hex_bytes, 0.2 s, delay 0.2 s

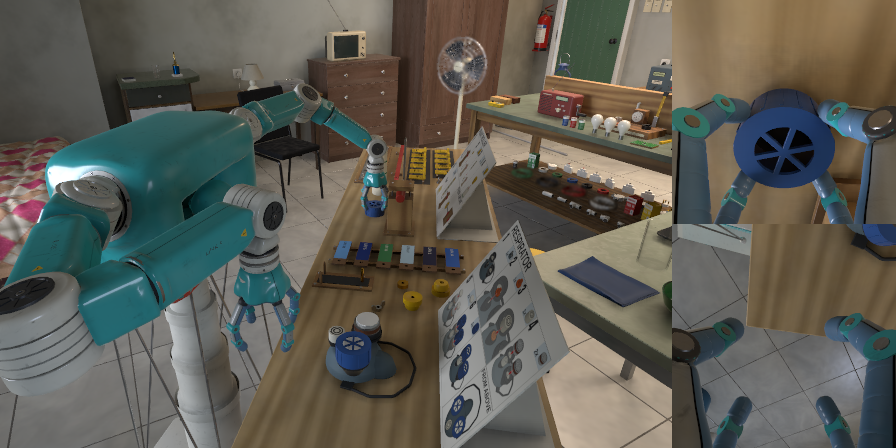R -121 481 593, 0 100 1, 68 1 -73, 79, tips 0 -46 123, 47 0 123, 0 46 123, -46 0 123. L 126 671 1520, 0 100 -2, 77 1 64, 68, tips 0 41 123, 40 0 123, 0 -41 123, -41 0 123. Base. Camera 707, -1 44 90, 100 2 0

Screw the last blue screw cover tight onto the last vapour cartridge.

80080080080080080060A8008008008008008008008008008008008008008008008008008009E780076A7D87208007B88008E97B78EB8007B6800800800
